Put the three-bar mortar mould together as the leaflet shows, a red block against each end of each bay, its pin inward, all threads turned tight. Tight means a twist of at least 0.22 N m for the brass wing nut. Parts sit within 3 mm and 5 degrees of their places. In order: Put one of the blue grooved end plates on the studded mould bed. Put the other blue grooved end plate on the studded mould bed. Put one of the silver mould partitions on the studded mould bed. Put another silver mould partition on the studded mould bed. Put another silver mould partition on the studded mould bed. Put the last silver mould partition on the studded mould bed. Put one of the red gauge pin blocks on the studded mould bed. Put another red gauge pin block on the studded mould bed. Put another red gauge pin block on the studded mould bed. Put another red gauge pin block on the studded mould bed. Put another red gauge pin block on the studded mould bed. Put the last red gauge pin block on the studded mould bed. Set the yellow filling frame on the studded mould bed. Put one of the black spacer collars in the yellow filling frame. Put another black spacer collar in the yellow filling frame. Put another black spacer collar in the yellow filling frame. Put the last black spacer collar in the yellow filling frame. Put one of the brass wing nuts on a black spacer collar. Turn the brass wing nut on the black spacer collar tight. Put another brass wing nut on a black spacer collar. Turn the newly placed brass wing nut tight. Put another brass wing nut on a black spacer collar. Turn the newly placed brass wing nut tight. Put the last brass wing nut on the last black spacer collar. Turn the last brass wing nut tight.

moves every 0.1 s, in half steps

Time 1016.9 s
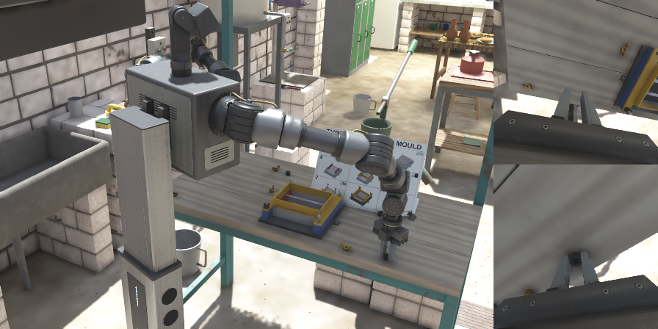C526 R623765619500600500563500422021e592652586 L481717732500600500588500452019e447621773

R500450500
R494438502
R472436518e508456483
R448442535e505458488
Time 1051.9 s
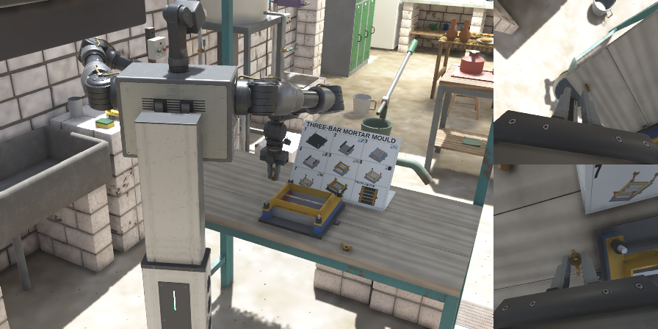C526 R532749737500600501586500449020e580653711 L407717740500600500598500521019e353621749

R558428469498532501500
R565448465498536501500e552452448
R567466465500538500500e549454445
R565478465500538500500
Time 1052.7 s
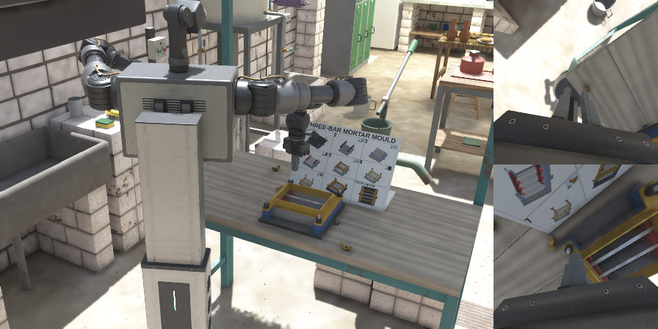C526 R551735726500600501561501421000e595641693 L407717740500600500598500521019e353621749

R498500501500500500500
R495502504497490503540
R487510514490468509540
R480518524483446515540
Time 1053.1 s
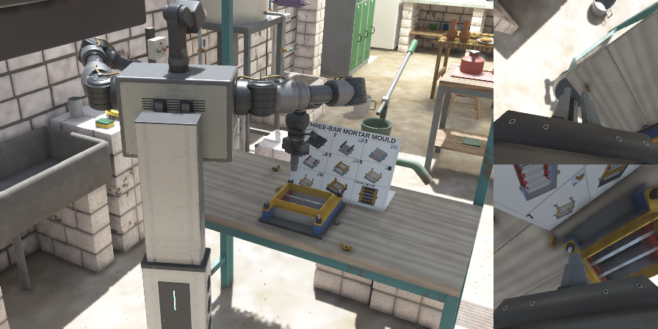C526 R550736728497600497569500427000e594642695 L407717740500600500598500521019e353621749

R475522528480438516540
R473522530477436515539
R475522528477436513500e437500580
R478520525475436509500e423492588
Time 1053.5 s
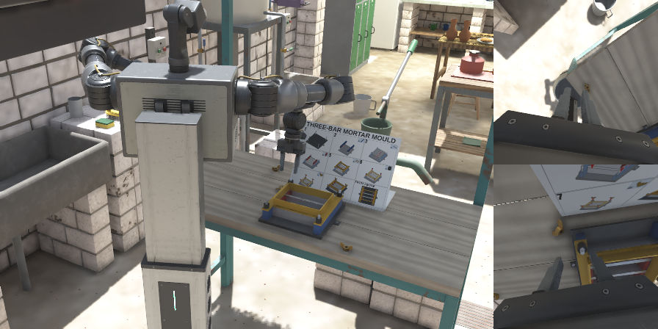C526 R545741733492598481591500460049e584644708 L407717740500600500598500521019e354621749

R482520526474434505500e405496593
R482522526473436501500e390504589
R483524528475436499500e375506587
R485526527476438496500e368512576
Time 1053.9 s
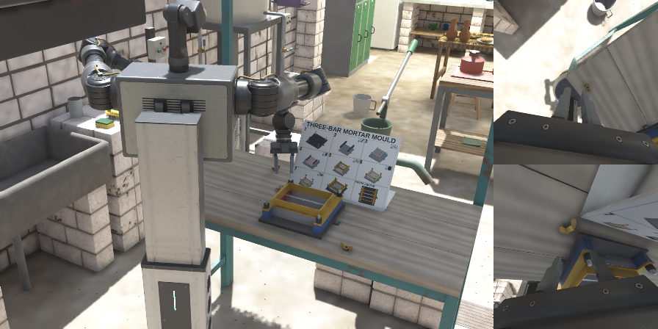C526 R541746739505591459599500511052e562644727 L407717740500600500598500521019e354621749

R489530526479444493500e371526559
R491526521484458494500
R496514509491476496500
R501504502
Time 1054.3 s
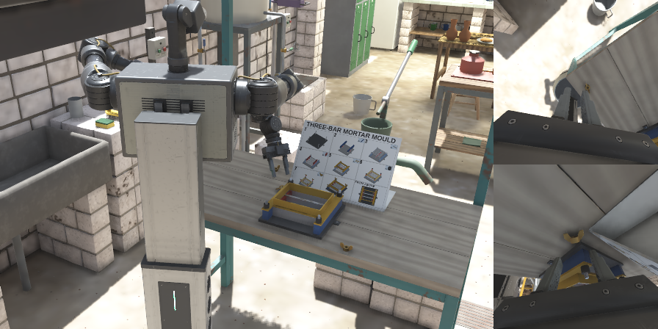C526 R539751743521585452592500540052e540649736 L406717740500600500598500521019e354621749

hold
hold
R500508500502502499500
R500518500
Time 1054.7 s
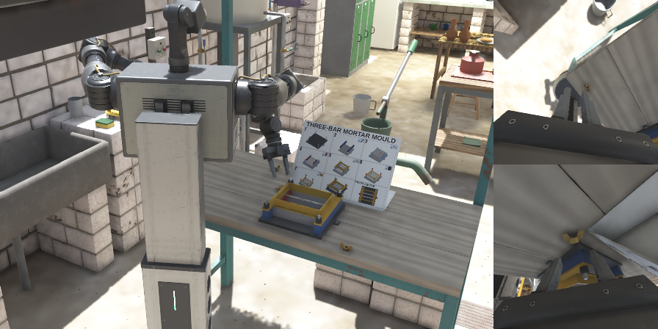C526 R539751743522585452591500541052e540649736 L407717740500600500598500521019e354621749

R502532499500502500500
R502544499
R499548498
R500544500
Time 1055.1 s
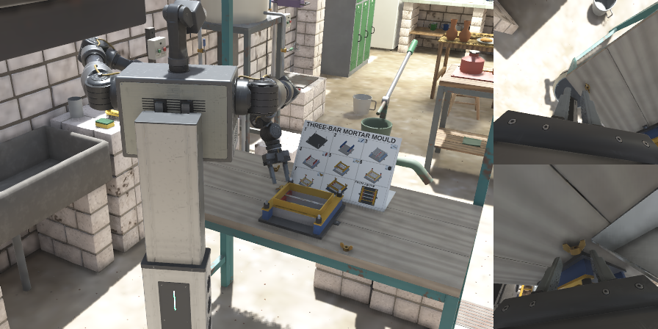C526 R540760743521585452592500540052e537657735 L407717740500600500598500521019e353621749

R500534500
R500526500
R500514500
hold
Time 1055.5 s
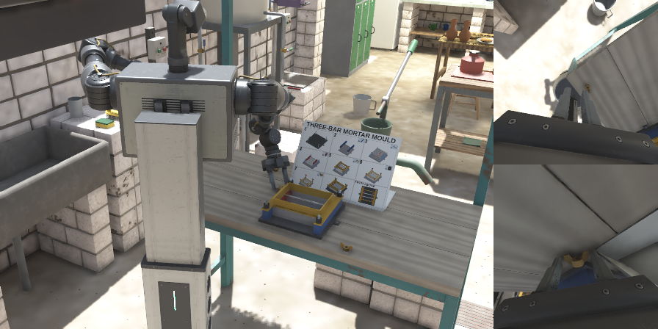C526 R539765743521585452592500540052e533662734 L406717740500600500598500521019e353621749

hold
R502502499501500502460
R502502499501500502460
R502500499500500500460
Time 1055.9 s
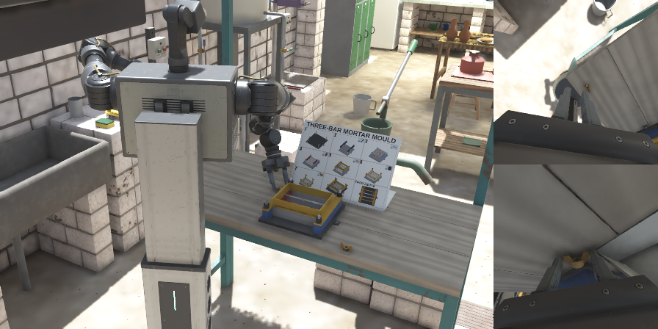C526 R539765743521585452592500540052e534662734 L407717740500600500598500521019e353621749

hold
hold
hold
R500500500500500500490
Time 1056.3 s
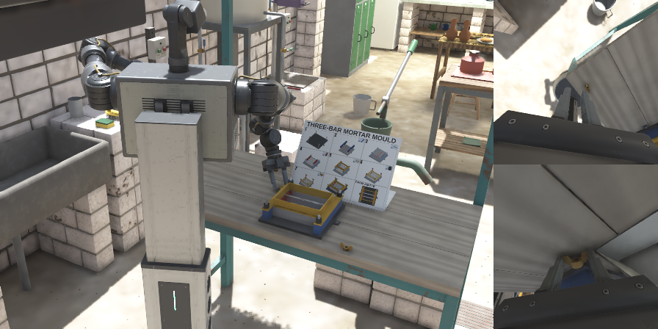C526 R540765743521585452592500540045e534662734 L407717740500600500598500521019e354621749

R500500500500500500490
R500498500500500500490
R498488501
R494476502502500501500
R483468505509502504500
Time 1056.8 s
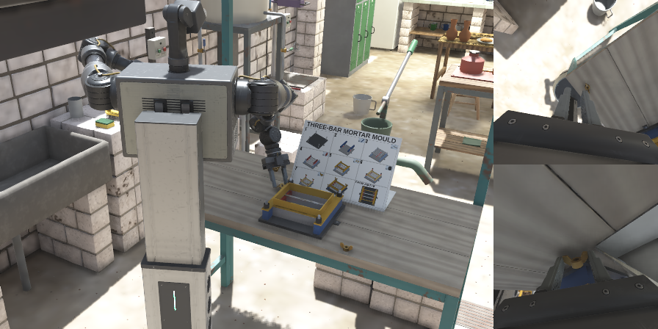C526 R539762744521586453592500540045e535659735 L407717740500600500598500521019e354621749

R473466508519502507500
R468472513527502513500
R469480515531502516500
R471488516533504516500
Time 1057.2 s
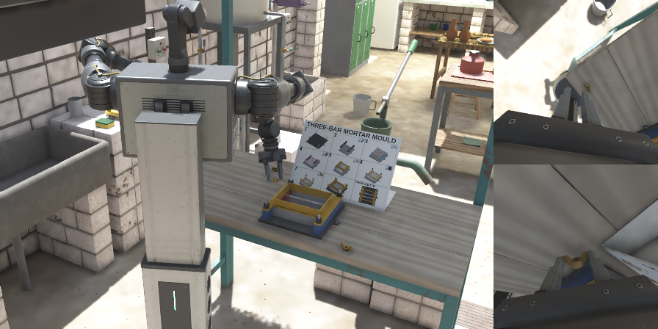C526 R532757746512595471592500539045e549650732 L407717740500600500598500521019e353621749

R476492517533504514500
R478494517535504513500
R478494517535504515500
R478494517535502515500
